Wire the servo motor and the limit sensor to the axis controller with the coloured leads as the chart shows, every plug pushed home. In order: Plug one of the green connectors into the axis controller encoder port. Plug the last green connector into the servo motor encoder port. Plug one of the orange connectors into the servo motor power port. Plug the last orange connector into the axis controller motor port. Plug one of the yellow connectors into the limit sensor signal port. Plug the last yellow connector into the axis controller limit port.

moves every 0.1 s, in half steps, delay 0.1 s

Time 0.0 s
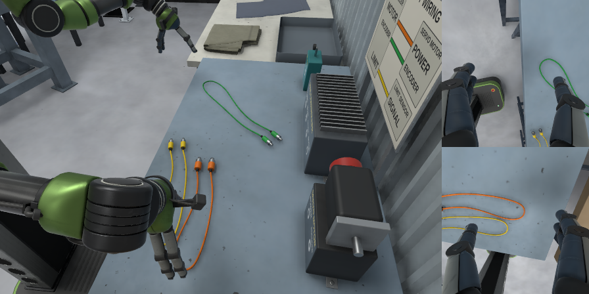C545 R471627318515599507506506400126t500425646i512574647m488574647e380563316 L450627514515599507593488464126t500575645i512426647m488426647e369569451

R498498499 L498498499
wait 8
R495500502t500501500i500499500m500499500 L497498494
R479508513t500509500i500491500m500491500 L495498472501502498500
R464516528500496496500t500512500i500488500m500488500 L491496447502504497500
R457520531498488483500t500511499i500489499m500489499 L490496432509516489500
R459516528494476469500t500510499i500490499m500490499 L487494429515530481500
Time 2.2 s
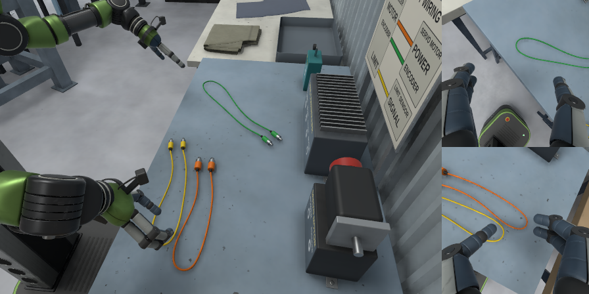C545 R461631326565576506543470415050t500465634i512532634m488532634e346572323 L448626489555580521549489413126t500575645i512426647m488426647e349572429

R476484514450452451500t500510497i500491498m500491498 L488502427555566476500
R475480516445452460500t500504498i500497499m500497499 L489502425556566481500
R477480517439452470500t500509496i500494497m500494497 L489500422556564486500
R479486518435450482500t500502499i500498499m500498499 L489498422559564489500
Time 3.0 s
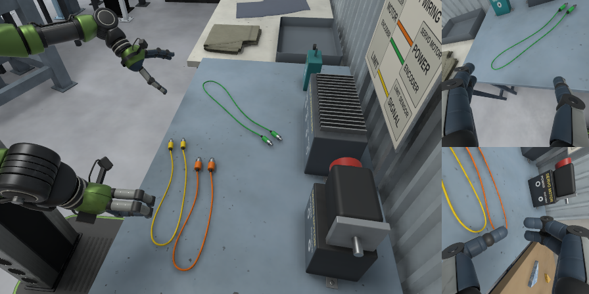C545 R455628331581558509558422476023t500480627i512520629m488520629e334572325 L446626467579559516487541410126t500575645i512426647m488426647e338569421

R485528514445450540500 L491490422556564518500
R485532514449450545500 L492492424554564521500
R488530514454450550500 L494496430552558522500
R488526514459450553500 L493498434547554522500
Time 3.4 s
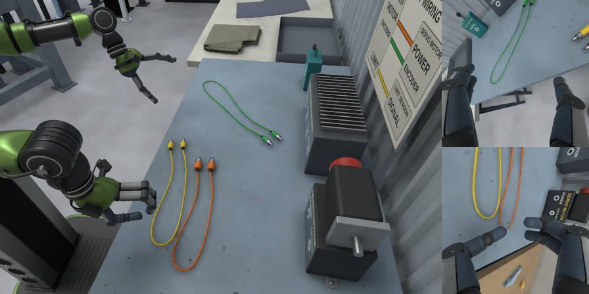C545 R452633333566574509572433518026t500478629i512521630m488521630e342572324 L445625454578562507455563437126t500575645i512426647m488426647e332569423

R488522514465452554500 L494500437539544517500
R485518514472456551500 L493500439529534514500
R483518518478462543500 L492500441518520508500
R478516519483470534500 L493500448
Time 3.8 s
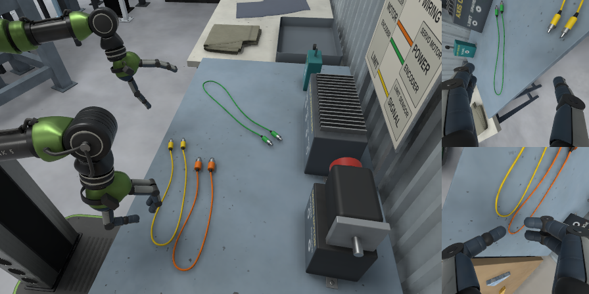C545 R450637335541591506578462549027t500477629i512521630m488521630e356571327 L444626444572569502435568466126t500575645i512426647m488426647e331569429

R473516524490480522500 L494498462503504502500
R471514523
R476510519 L496498491
R485506510
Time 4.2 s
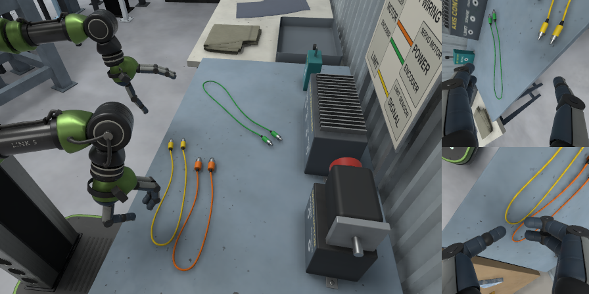C545 R446640339526596504575477562027t500477629i512521630m488521630e361570329 L443626437571571502432568472126t500575645i512426647m488426647e330569431

R493502505
hold
hold
hold
L498498499
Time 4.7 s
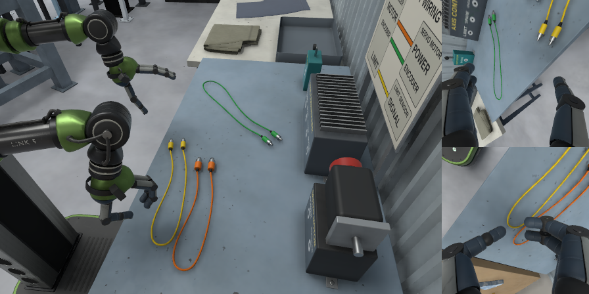C545 R445641340526597504575478562027t500477629i512521630m488521630e360570329 L443626436571571502432568472126t500575645i512426647m488426647e330569432

hold
R496498500
hold
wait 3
B502503500
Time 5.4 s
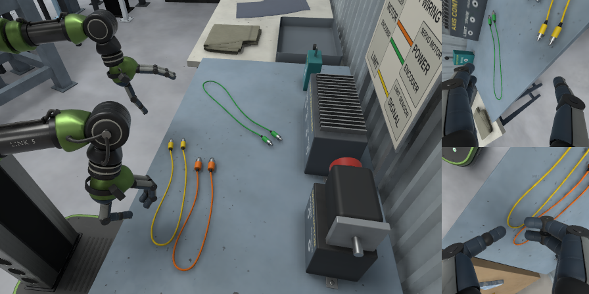C545 R444641340526597504575478562027t500477629i512521630m488521630e360570329 L443626436571571502432568472126t500575645i512426647m488426647e330569432

B507509499
B513516498
B518523497
B522530497
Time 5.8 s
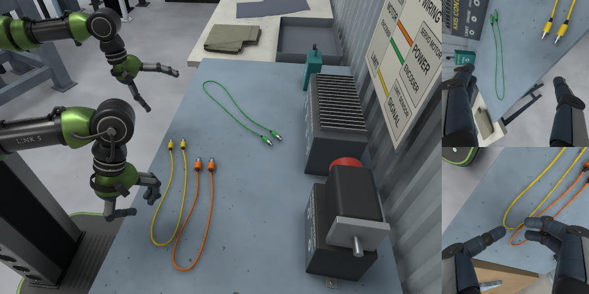C545 R447641343526596504575477562027t500477629i512521630m488521630e363570332 L446625439571571502432569473126t500575645i512426647m488426647e333569435

B526536497
B530540496
B534545495
B537549494
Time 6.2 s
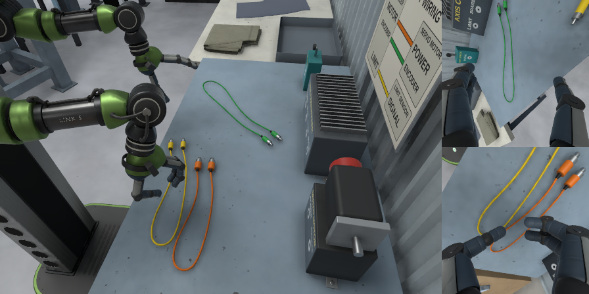C545 R461641356526597504576477561027t500477629i512521630m488521630e375570344 L461626453571571501432568473126t500575645i512426647m488426647e346569447

B540552494
B542555494
B544557494
B544558494
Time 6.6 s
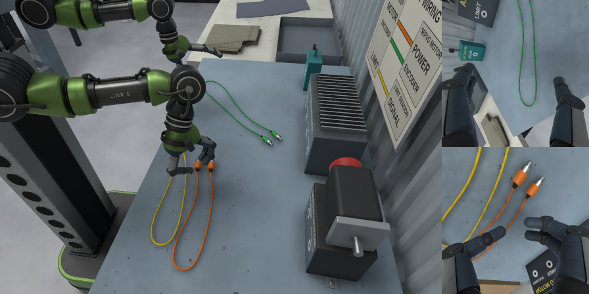C545 R483641376526597503577477560027t500477629i512521630m488521630e398570368 L485625473571571500431568475126t500575645i512426647m488426647e371569472

B544559494
B544558494
B543557494
B542554494
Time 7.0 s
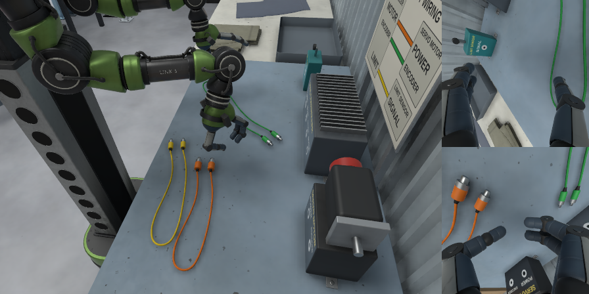C545 R501641394526597503578478558027t500477629i512521630m488521630e414570384 L505626490571571498431568476126t500575645i512426647m488426647e388569488

B539552495
B536548495
B533543495
B530538496
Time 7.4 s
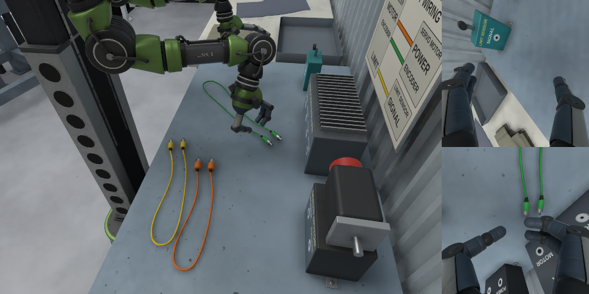C545 R520641411526597502579478557027t500477629i512521630m488521630e433570403 L525626507570571497431568477126t500575645i512426647m488426647e409569507

B525533497
B520527497
B516521497
B511514498
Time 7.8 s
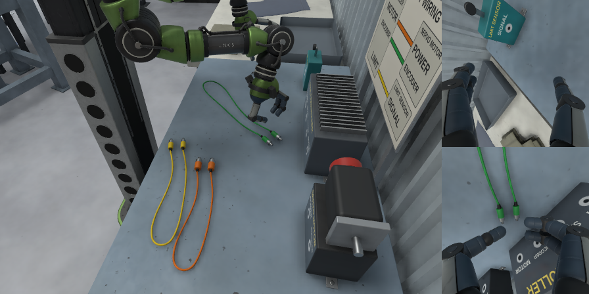C545 R533641421526597502580478556027t500477629i512521630m488521630e447570416 L539626517570571496430568477126t500575645i512426647m488426647e425568521

B505507499
hold
hold
hold
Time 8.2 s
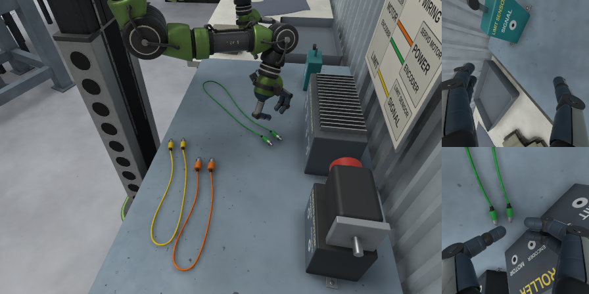C545 R534641422526597502580478556027t500477629i512521630m488521630e449570418 L540625518571571496430568478126t500575645i512426647m488426647e427568523

hold
hold
hold
hold
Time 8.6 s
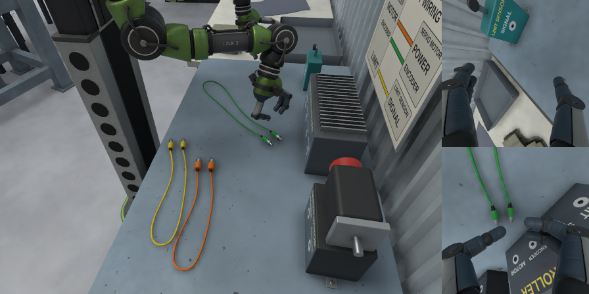C545 R534641422526597502580478556027t500477629i512521630m488521630e449570418 L540626518571571496430568478126t500575645i512426647m488426647e427569522

hold
hold
hold
hold
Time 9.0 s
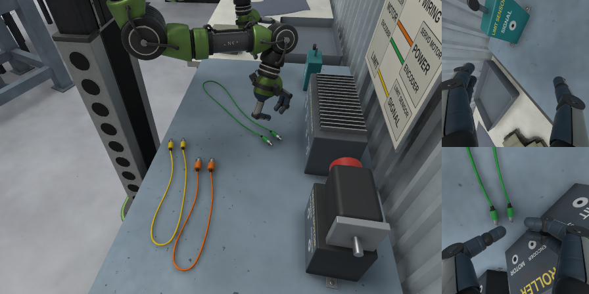C545 R534641422526597502580478556027t500477629i512521630m488521630e449570418 L540626518571571496430568478126t500575645i512426647m488426647e427569522

hold
hold
hold
R503524502500500509500
R508550502499500518500
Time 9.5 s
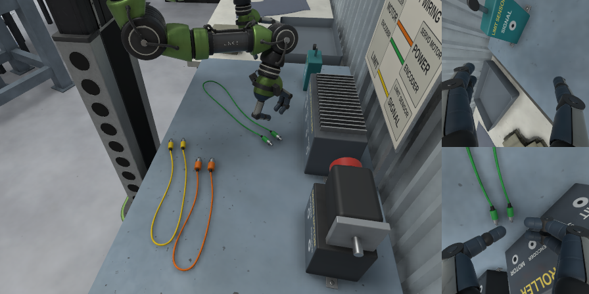C545 R534641422526597502580478556027t500477629i512521630m488521630e450570418 L540626518571571496430568478126t500575645i512426647m488426647e427569522

R514574503498500529500
R514584503498500536500
R512578502497498535500
R506564501498498529500
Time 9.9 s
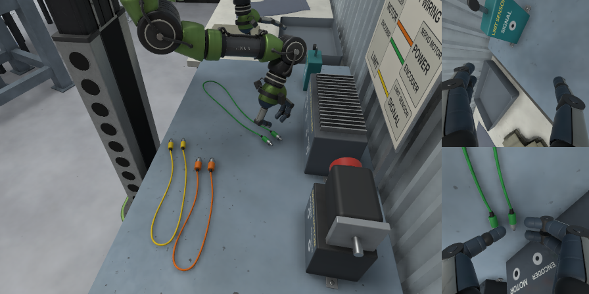C545 R536653423511599501582490556027t500477629i512521630m488521630e467564420 L540626518571571496430568478126t500575645i512426647m488426647e427569522

R499550502498500520500
R496536500
R494522499
hold
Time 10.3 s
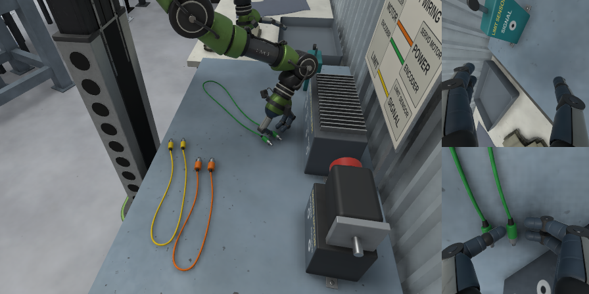C545 R537660423500600500582500557027t500477629i512521630m488521630e478559422 L540626518570571496430568478126t500575645i512426647m488426647e427568522

hold
Rt500504500i500496500m500496500
hold
Rt500504500i500495500m500495500
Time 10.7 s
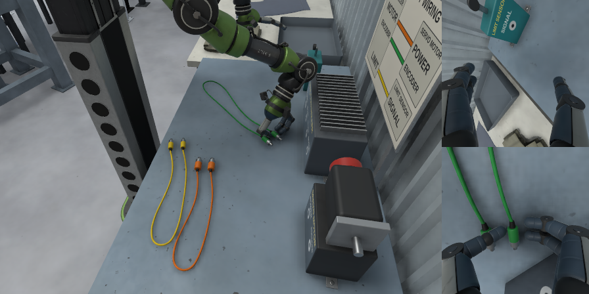C545 R536662423500600500582500557025t500478629i512520630m488520630e480558422 L540626518571571496430568478126t500575645i512426647m488426647e427568522

Rt500504500i500495500m500495500
Rt500504500i500495500m500495500
Rt500504500i500495500m500495500
Rt500499500i500495500m500500501
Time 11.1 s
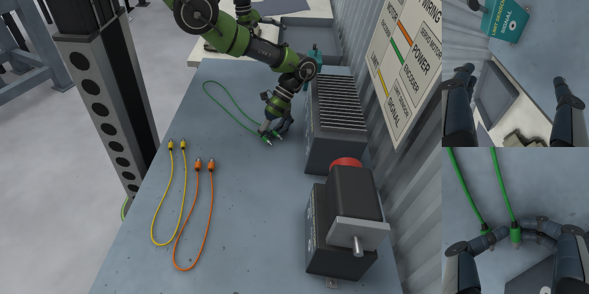C545 R536662423500600500582500557013t500484629i512514630m488514631e480558422 L540626518571571496430568478126t500575645i512426647m488426647e427569522

Ri500495500m500501500
Rt500501500i500501500m500499499
Rt500507497i500498498m500494497
Rt500513493i500493496m500490495
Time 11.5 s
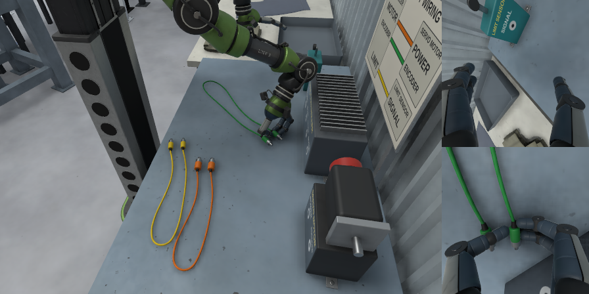C545 R536662423500600500582500557012t500483629i512511631m488514631e480558422 L540626518571571496430568478126t500575645i512426647m488426647e427569522

Rt500516490i500489494m500487494
Ri500489494
R497490501m500487494
R497478501i500489494m500487493
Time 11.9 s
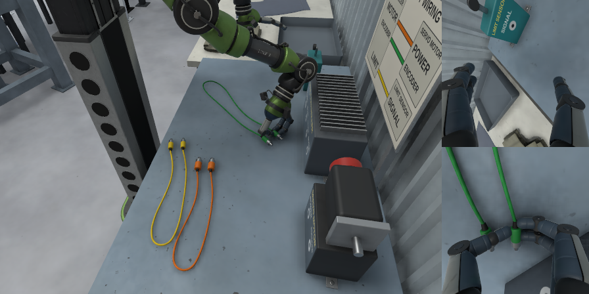C545 R536662423500600500582500557008t500487627i512511630m488513631e480558422 L540626518571571496430568478126t500575645i512426647m488426647e427569522

R498462499
R498450499
R497458498
hold
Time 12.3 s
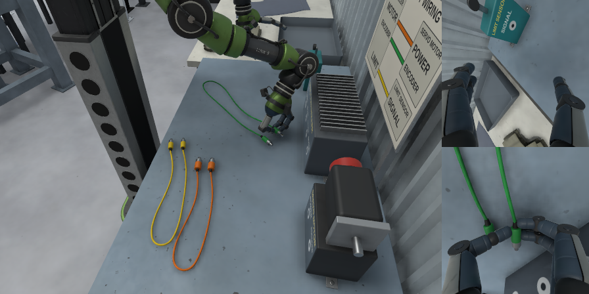C545 R536656423500600500582500557008t500487627i512511630m488513631e474561421 L540626518571571496430568478126t500575645i512426647m488426647e427568522

hold
hold
hold
hold
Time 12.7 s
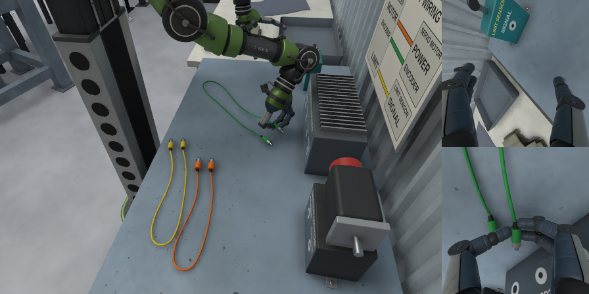C545 R536654423500600500582500557008t500487627i512511630m488513631e473561421 L540626518571571496430568478126t500575645i512426647m488426647e427569522

R488474500500496496500
R479452500500490491500
R470440497500476479500
R465442492500462468500
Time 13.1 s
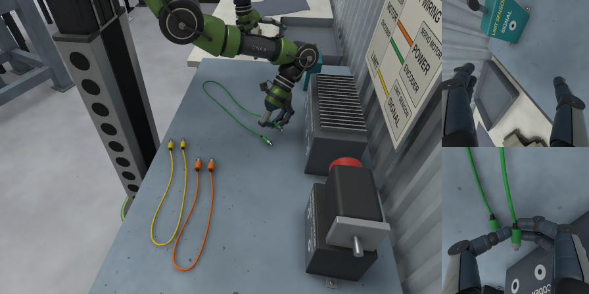C545 R535650423503600500581498559008t500487627i512511630m488513631e465565420 L540626518570571496430568478126t500575645i512426647m488426647e427568522

R461450480494446462500
R462458469490434465500
R481482460486424480500
R506504457484422500500
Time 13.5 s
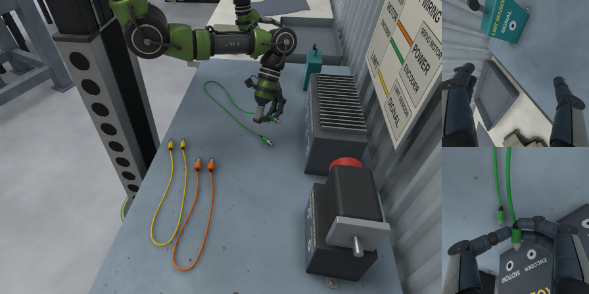C545 R530643420521598501559487579008t500487627i512511630m488513631e444571417 L540625518571571496430568478126t500575645i512426647m488426647e427569522

R529520461486428522500
R544526470489438533500
R554526478492452535500
R557526484495464529500
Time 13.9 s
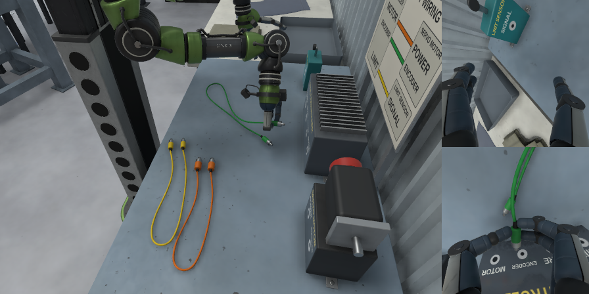C545 R533645415513599501529495596008t500487627i512511630m488513631e448570417 L540625518571571496430568478126t500575645i512426647m488426647e427569522

R553520486498478520500
R545516489
R530510492
R516504495500498500500
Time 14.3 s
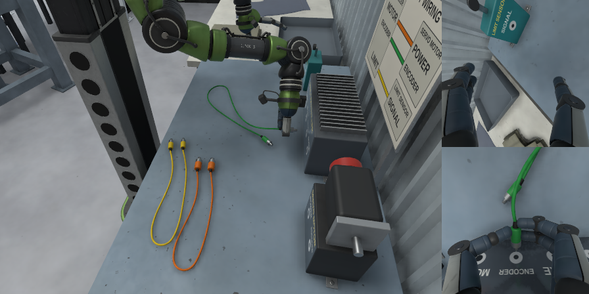C545 R542649412499600500514500599008t500487627i512511630m488513631e465565419 L540626518571571496430568478126t500575645i512426647m488426647e427569522

hold
hold
hold
R500500500
R503500499
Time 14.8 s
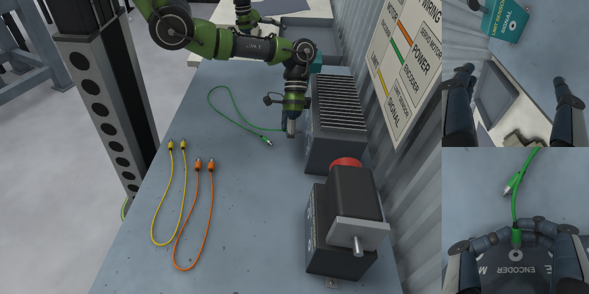C545 R544650412499600500513500599008t500487627i512511630m488513631e466565419 L540626518571571496430568478126t500575645i512426647m488426647e427569522

R506500497
R509500496498500499500
R510500494
R512500495
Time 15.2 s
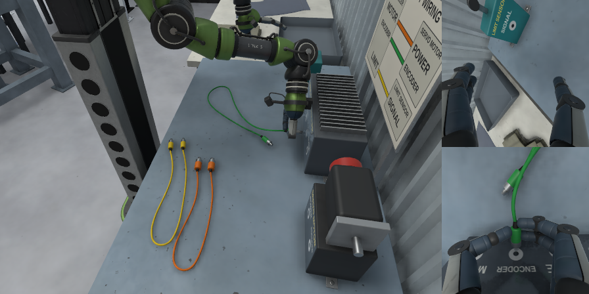C545 R545650411499600500513500599008t500487627i512511630m488513631e467564419 L540626518571571496430568478126t500575645i512426647m488426647e427569522

R511500497
R511498497
R511498497
R512498495
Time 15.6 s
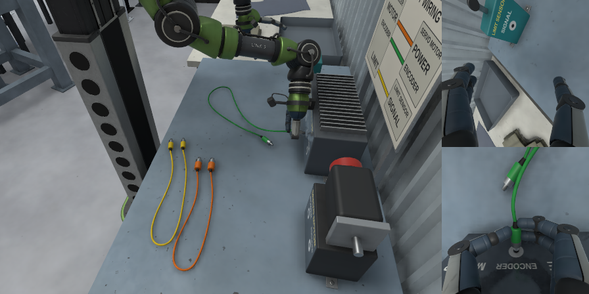C545 R547650411499600500513501599008t500487627i512511630m488513631e470563419 L540626518571571496430568478126t500575645i512426647m488426647e427569522

R514498496
R513498498
R514498496
R515496497501500498500
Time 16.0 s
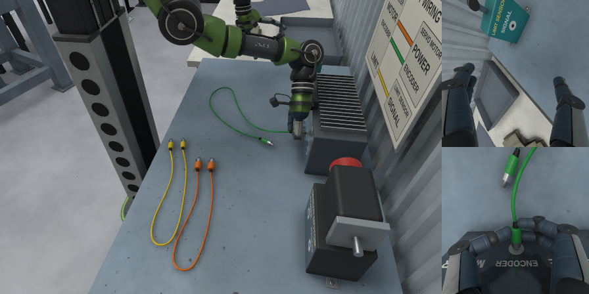C545 R549650410499600499513501599008t500487627i512511630m488513631e472562419 L540626518571571496430568478126t500575645i512426647m488426647e427569522

R518498496
R521496496
R524496495
R525496496
